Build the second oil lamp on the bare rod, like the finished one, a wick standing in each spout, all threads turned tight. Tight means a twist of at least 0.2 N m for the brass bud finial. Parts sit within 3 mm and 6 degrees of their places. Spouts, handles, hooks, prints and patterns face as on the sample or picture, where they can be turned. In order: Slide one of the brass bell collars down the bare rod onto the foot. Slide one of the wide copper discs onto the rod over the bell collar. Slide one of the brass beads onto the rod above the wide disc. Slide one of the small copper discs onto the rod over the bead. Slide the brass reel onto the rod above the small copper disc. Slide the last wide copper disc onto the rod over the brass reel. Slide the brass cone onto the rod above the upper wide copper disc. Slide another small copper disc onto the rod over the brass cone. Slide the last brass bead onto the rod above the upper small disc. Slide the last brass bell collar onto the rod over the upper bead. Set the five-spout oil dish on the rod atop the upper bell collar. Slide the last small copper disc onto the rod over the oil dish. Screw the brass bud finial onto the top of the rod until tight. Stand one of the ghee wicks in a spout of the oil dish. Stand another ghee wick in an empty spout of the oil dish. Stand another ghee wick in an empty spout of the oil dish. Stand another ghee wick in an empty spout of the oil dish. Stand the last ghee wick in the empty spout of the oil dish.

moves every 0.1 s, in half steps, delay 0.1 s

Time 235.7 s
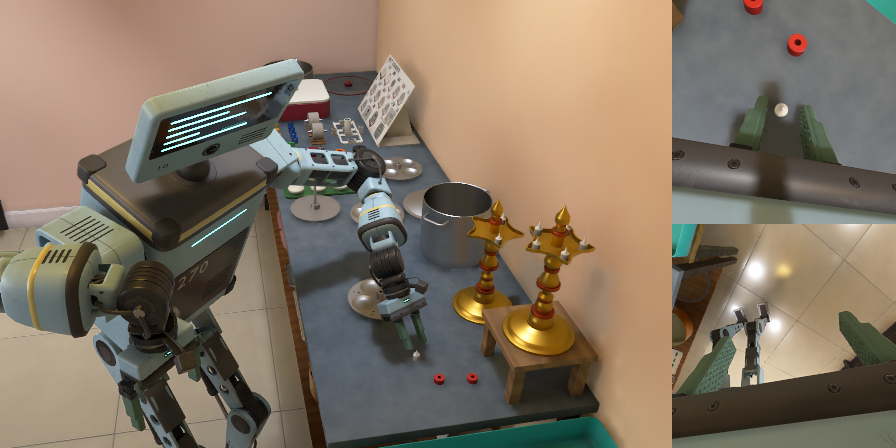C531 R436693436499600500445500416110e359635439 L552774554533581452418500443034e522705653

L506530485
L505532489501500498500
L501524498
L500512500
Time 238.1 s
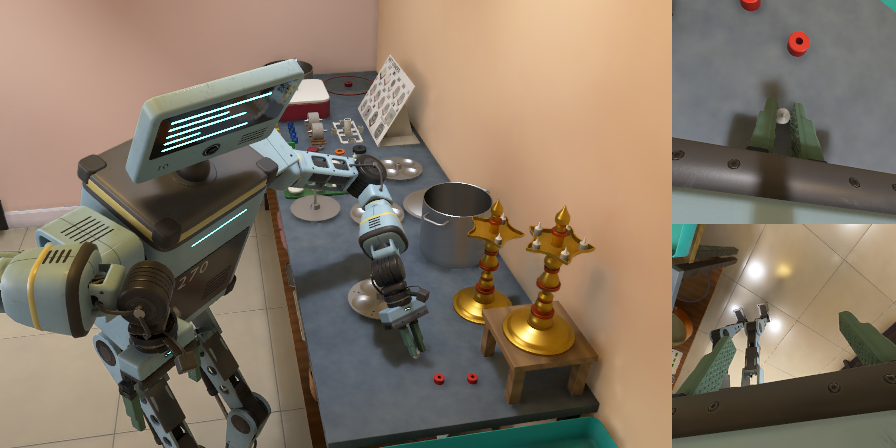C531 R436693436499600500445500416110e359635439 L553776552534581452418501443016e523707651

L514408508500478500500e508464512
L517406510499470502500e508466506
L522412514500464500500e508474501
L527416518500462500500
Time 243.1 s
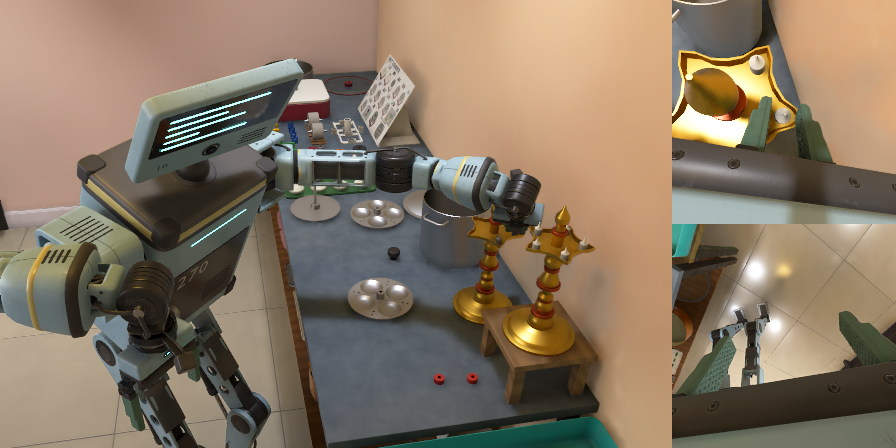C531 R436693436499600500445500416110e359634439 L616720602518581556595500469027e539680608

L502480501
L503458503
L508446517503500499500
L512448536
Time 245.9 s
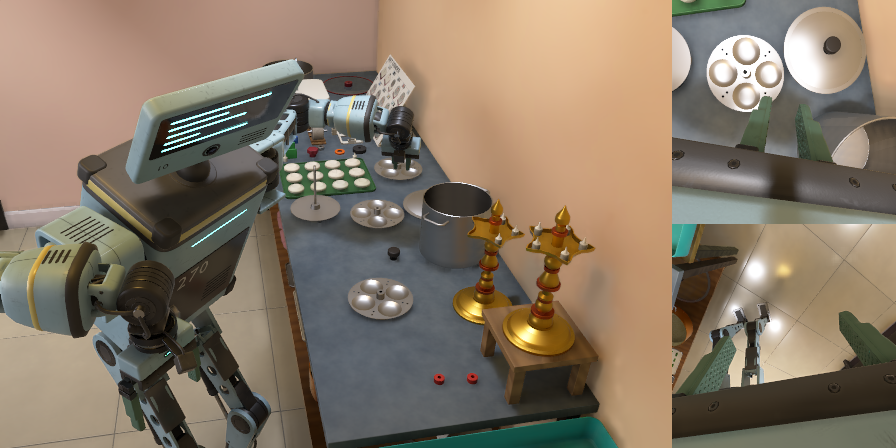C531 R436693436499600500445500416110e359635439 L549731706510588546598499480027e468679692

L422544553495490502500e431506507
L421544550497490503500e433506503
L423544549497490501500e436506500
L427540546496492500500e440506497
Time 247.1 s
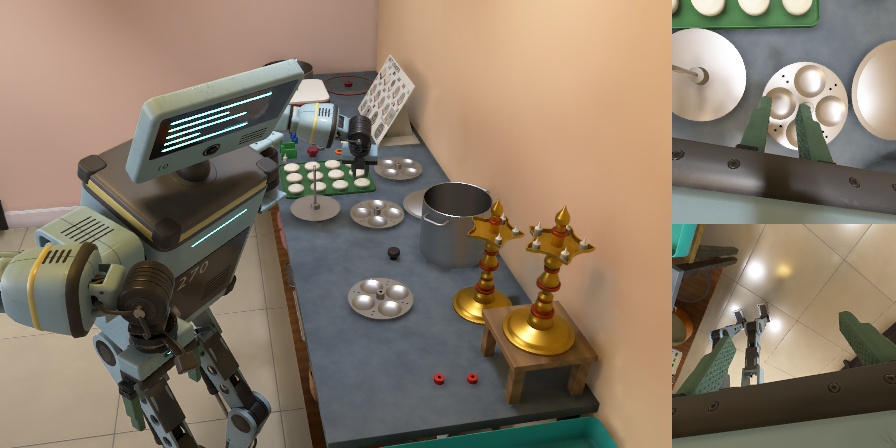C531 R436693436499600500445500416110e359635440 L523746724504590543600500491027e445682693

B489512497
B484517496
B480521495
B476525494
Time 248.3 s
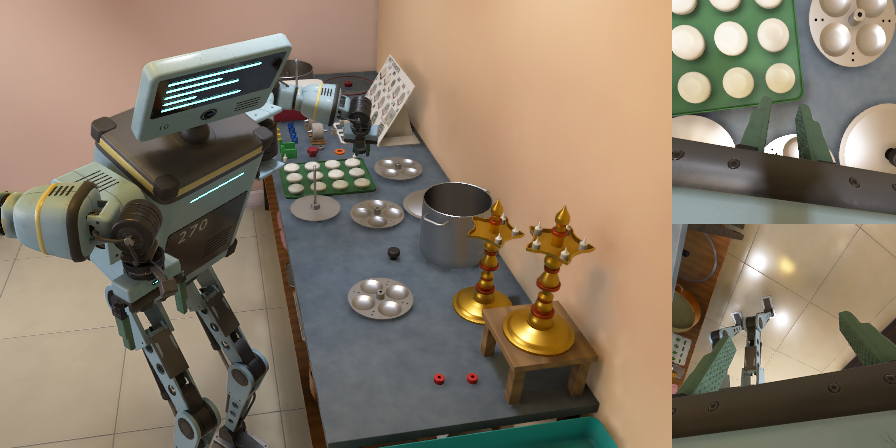C531 R420693485499600500440500420110e344635493 L526746766507590542599500485027e447681740

B470532491
B473529492
B476527493
B479523494
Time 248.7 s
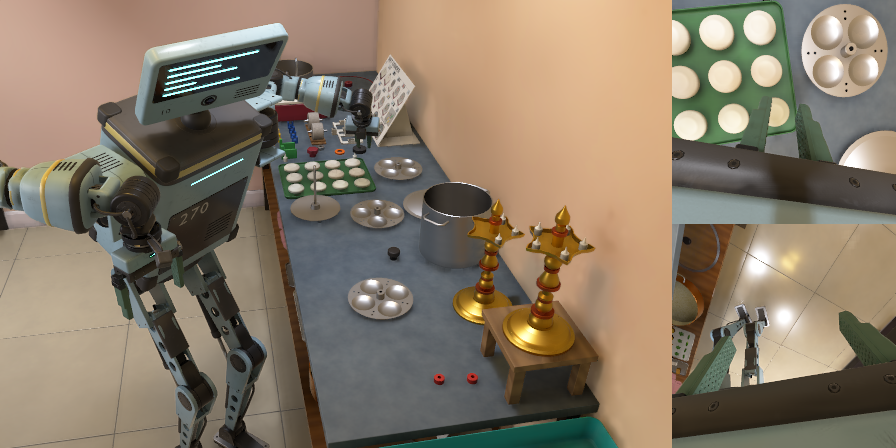C531 R415693502500600500438500422110e339635513 L528746781508590542598500482027e448681757

B483518495
B487514497
B491509498
hold
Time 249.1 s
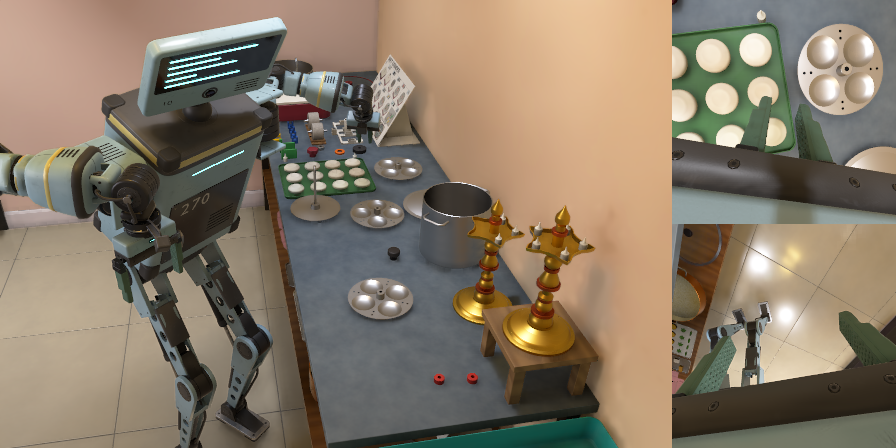C531 R413693511499600500437500422110e337635523 L529746789508590542598500481027e449682765

hold
hold
hold
hold
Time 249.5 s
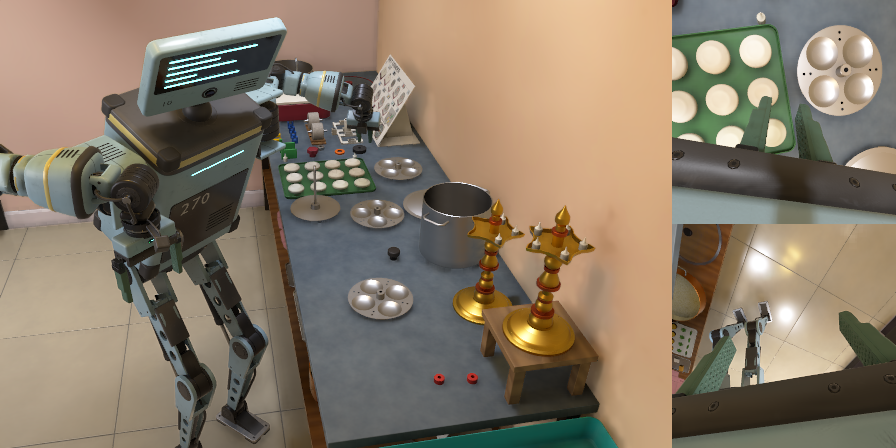C531 R413693511499600501437500422110e337635523 L529746788508590542598500481027e449682765

hold
hold
hold
L510510517504494500507
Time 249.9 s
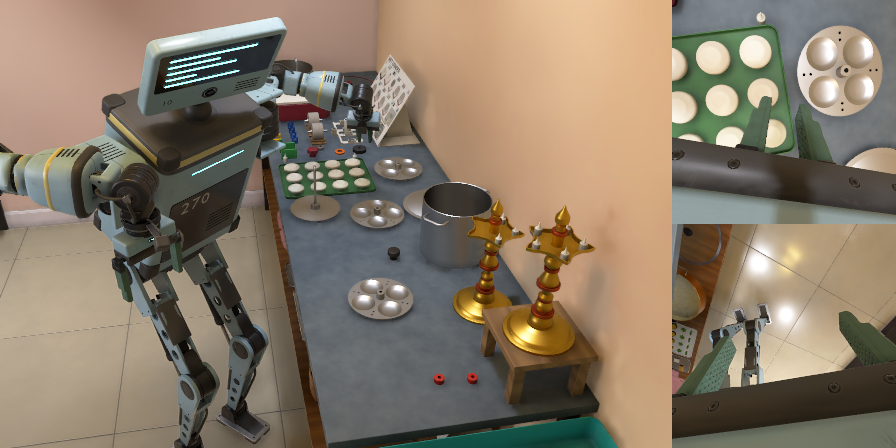C531 R413693511499600500437500422110e337635523 L529746788508590542598500481027e449681765

L520522539509488500500
L531536558512484499500
L536546573515480500500e564522493
L523550580515478500500
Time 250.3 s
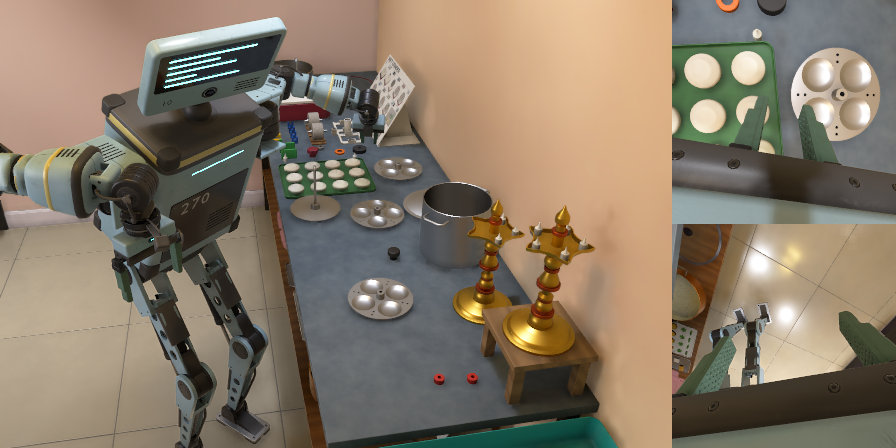C531 R413693511499600500437500422110e337635523 L534752798504587549600500491034e456683765

L505552583514480498500
L479552582512486499500
L458550575509490500500e503524497
L444548567507494499500e487524501
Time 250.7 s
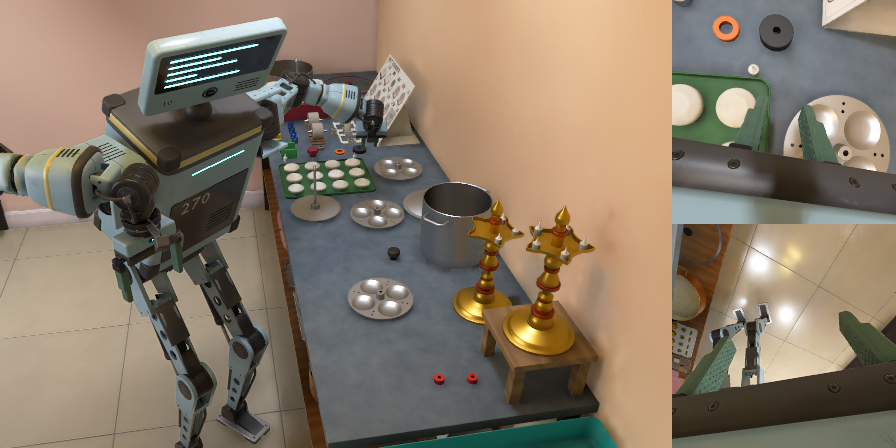C531 R413693511500600500437500422110e337635523 L532765818497582557600500505034e467689763

L441544559504496500500e478522501
L451532546
L467522529500498500500
L483512514
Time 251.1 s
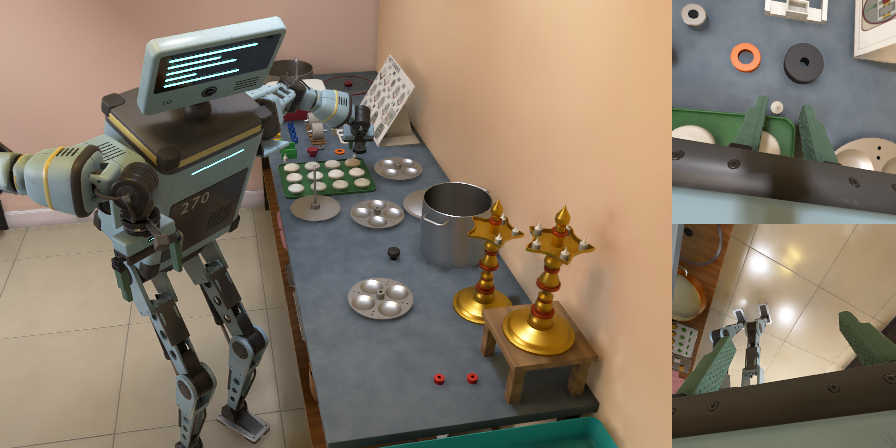C531 R413693511500600500437500422110e337634523 L522772828495581559600500508034e464693763

hold
hold
L502512505
L505524509
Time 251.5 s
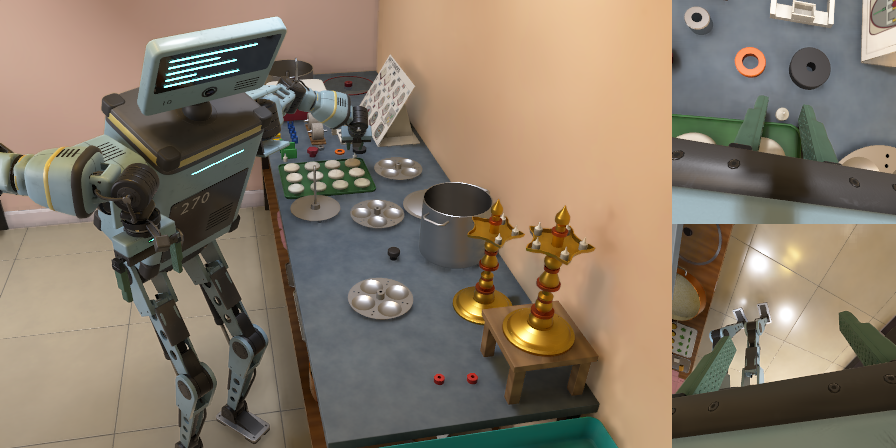C531 R413693511499600500437500422110e337634523 L521773829495581559600500508034e464693763

L506530505
L504528502
L500522500
L500516500
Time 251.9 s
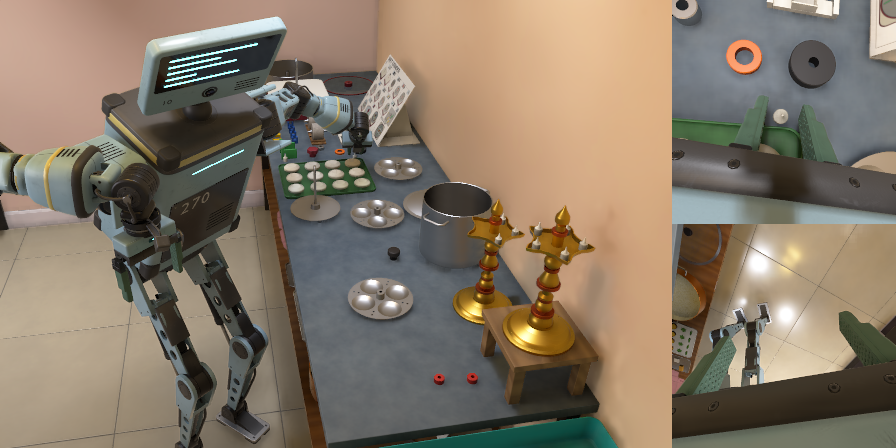C531 R413693511499600500437500422110e337634523 L522779830495581559600500508034e467697762

L500508500
hold
L500500500500500500497
L500500500500500500496
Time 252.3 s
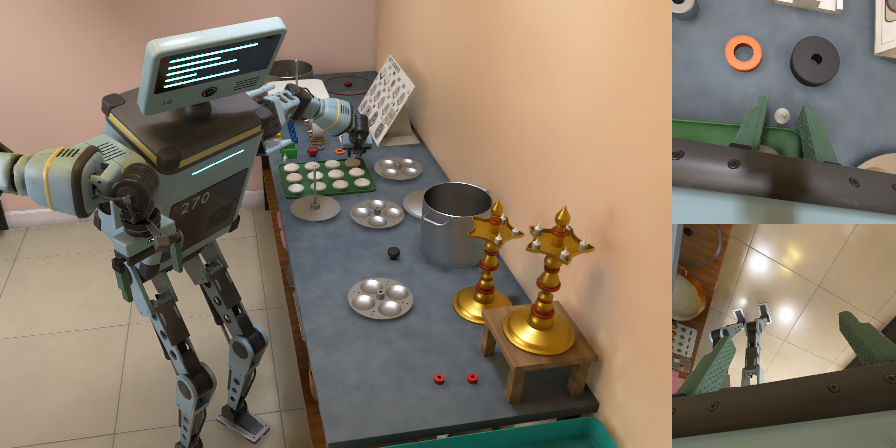C531 R413693511499600500437500422110e337634523 L522781830495581559600500508031e468699761

hold
L500500500500500500497
hold
L500500500500500500497
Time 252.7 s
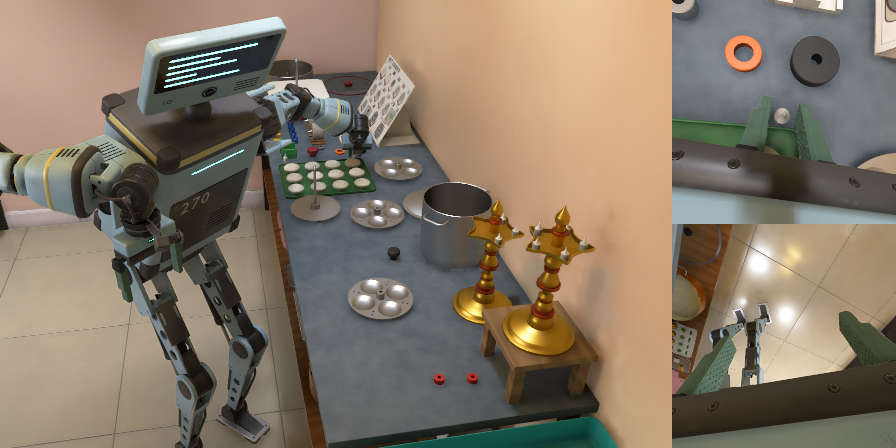C531 R413693511499600500437500422110e337634523 L522781830495581559600500508027e468699761

hold
L500500500500500500497
hold
L500500500500500500497
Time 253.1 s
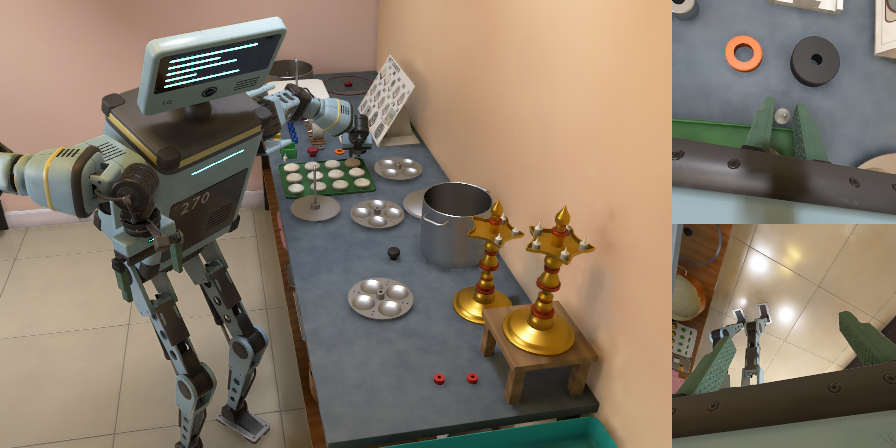C531 R413693511499600500437500422110e337634523 L522781830495581559600500508021e468699761

hold
L500500500500500500497
hold
hold
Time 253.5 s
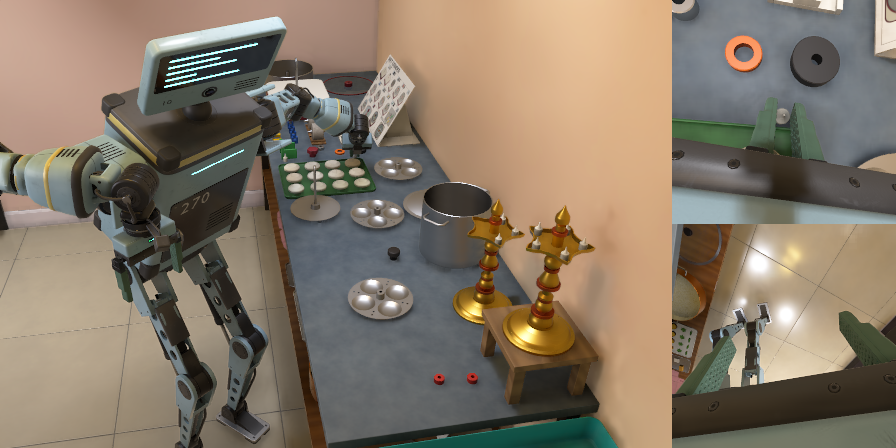C531 R413693511499600500437500422110e337634523 L522781830495581559600500508016e468699761

L500496500
L500478500
L502456496
L514438482500504500500e477464512
L531432465500510500500
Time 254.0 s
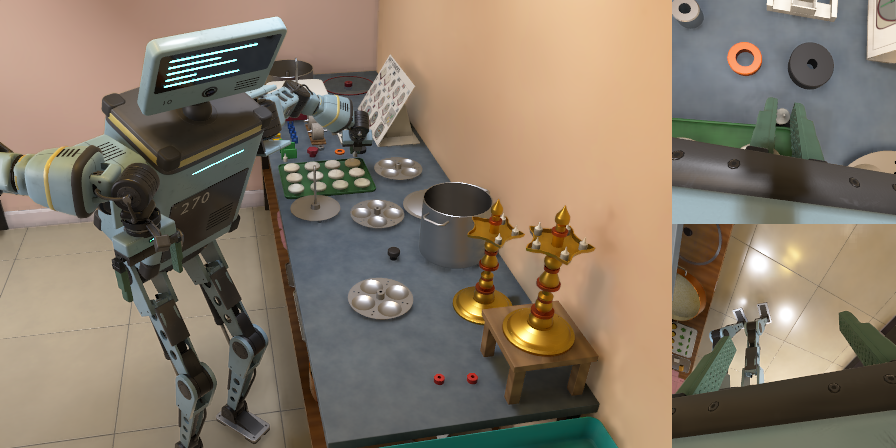C531 R413693511499600500437500422110e337634523 L522774829495581559600500508016e465693763

L550438448500516500500
L562448434500518500500
L567454427500518500500e509480500
L566456426500520500500e512486499
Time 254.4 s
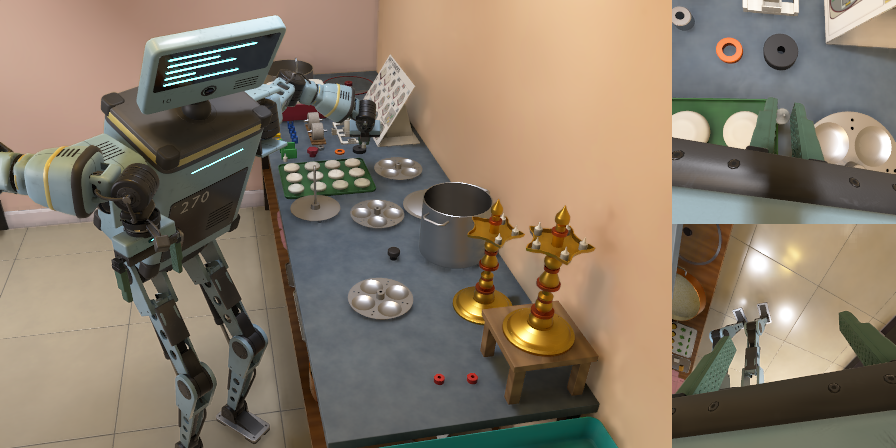C531 R413693511499600500437500422110e337634523 L534761817503581559600500495016e465686764

L562456425500520500500e516486498
L559456421500520500500e514484498
L554460417500520500500e514488498
L551464411500522500500e514492498
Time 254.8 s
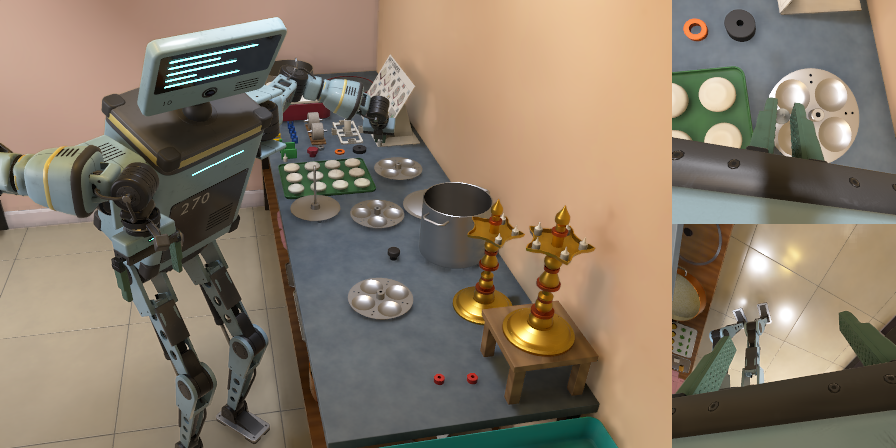C531 R413693511500600500437500422110e337635523 L546752802511581558598500482016e467683764

L548464407500522500500e517492497
L540468406500520500500e519492496
L535472402500520500500e522496495
L531474400500522500500e525498493
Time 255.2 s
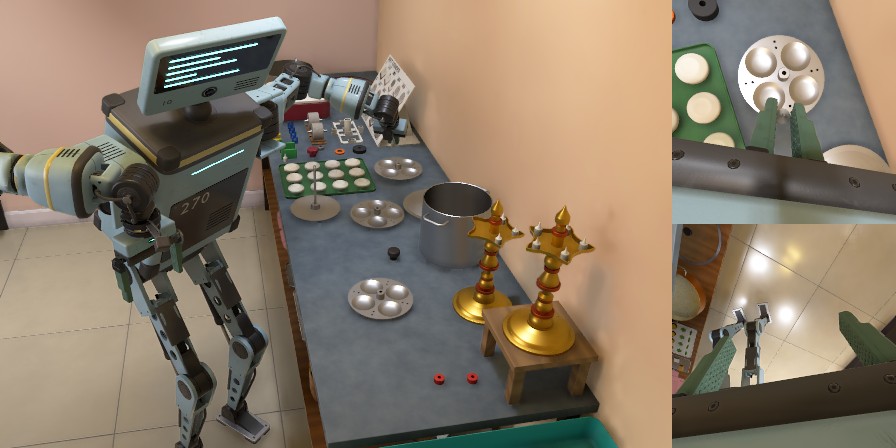C531 R413693511499600500437500422110e337634523 L556743778521580555593500464016e472681763

L528474398498522499500e523496493
L524476397498520499500e528496491
L522478396500520500500e536504488
L524476397500522500500
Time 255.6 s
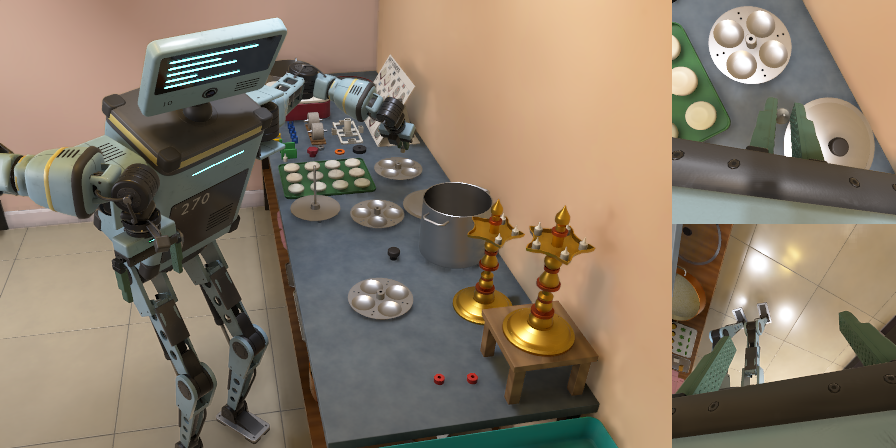C531 R413693511499600500437500422110e337635523 L562738756530580551586500449016e478681761

L524478397499522502500
L522478396499520502500
L523478394500520500500
L523478394500522500500
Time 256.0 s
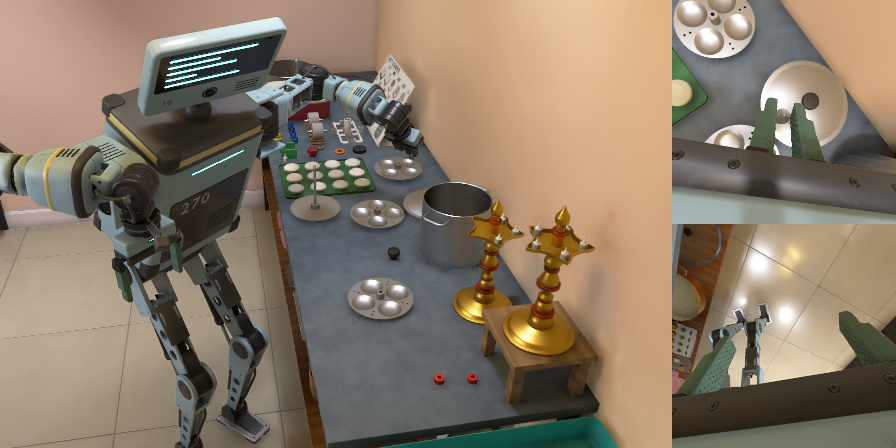C531 R413693511499600500437500422110e337635523 L566733735537581546578500438016e486680757

L522478396500522500500
L522476396500520500500
L520476395500520500500
L521478393500522500500
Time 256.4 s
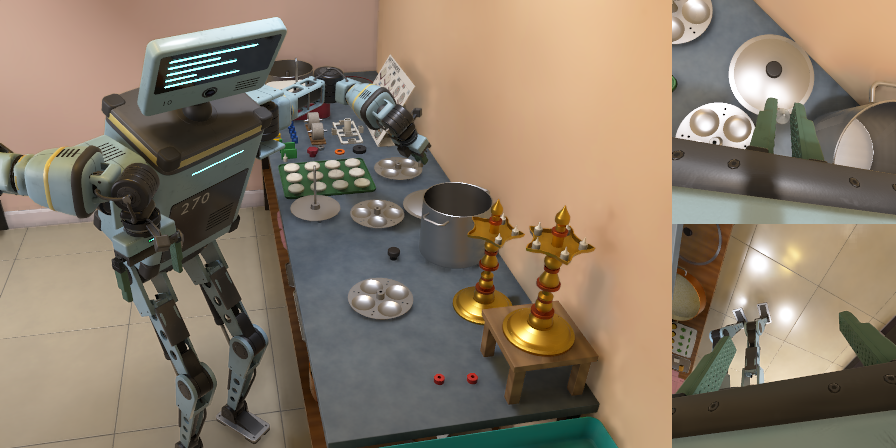C531 R413693511499600500437500422110e337635523 L572727709545581539566500424016e502680748

L523476394500522500500
L522476396500522500500
L520476395500522500500
L520478395498520499500e551492439
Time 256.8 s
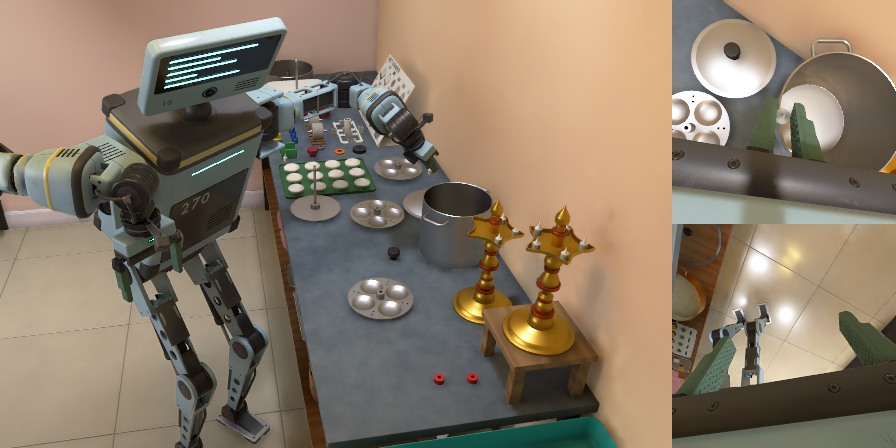C531 R413693511499600500437500422110e337635523 L576722686550581531552501414016e514680735

L521476393498520499500e549486434
L523476394500522500500e546486431
L522478396500522500500
L520474395500522500500
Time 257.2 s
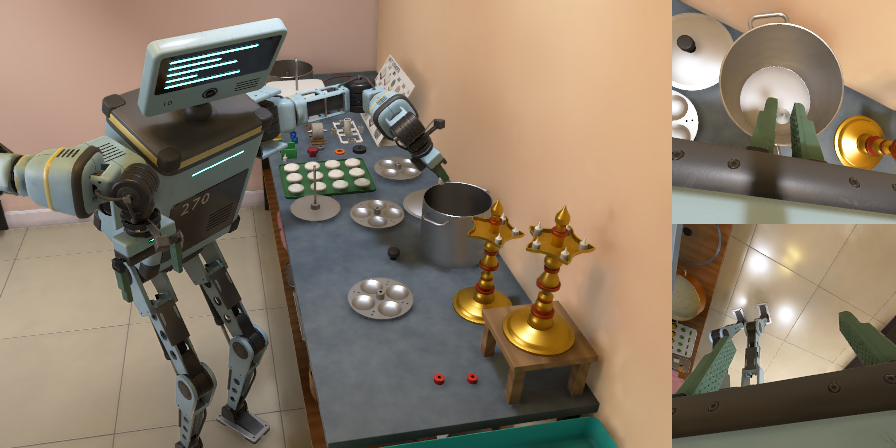C531 R413693511499600500437500422110e337635523 L580718665554581523539500408016e522678724

L521474393500522500500
L520478395500522500500
L518478394500520500500
L518476394498520499500
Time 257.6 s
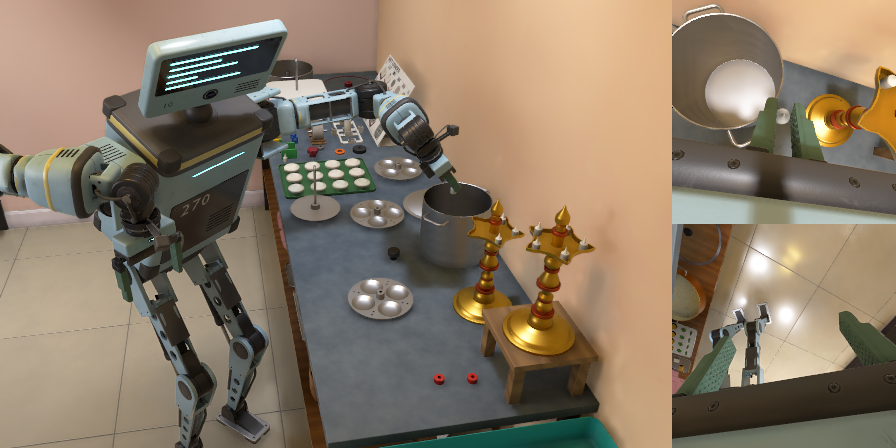C531 R413693511499600500437500422110e337635523 L585713642557581514523501403016e530675707

L520476395499522497500
L520478395501522498500
L520478395500522500500e504480412
L518480401500520500500
